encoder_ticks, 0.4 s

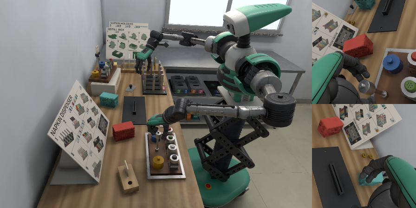R joints 91 52 -73 101 83 -65 8, 558 -135 233, 0 0 -100, 76 65 1, 51, tips 15 13 124, 24 80 125, 6 80 125, -10 40 66, -22 39 59. L joints 114 80 -116 101 111 -47 -32, 502 332 128, -1 -1 -100, -72 70 0, 35, tips 15 -21 125, 24 -71 126, 6 -72 126, -10 -40 65, -22 -39 59. Torso joints 237. Base. Camera 611 1064 751, -10 -84 -53, -99 8 7
3078,2637,1222,3193,2991,1303,2138,51,15,13,124,24,80,125,6,80,125,-10,40,66,-22,39,59,3341,2953,727,3198,3306,1516,1678,35,15,-21,125,24,-71,126,6,-72,126,-10,-40,65,-22,-39,59,237,0,0,2048

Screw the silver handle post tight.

3077,2637,1221,3193,2990,1304,2138,51,15,13,124,24,80,125,6,80,125,-10,40,66,-22,39,59,3355,2988,717,3368,2795,1491,2478,35,16,-21,125,24,-72,126,6,-72,126,-10,-41,66,-21,-39,59,237,0,0,2048
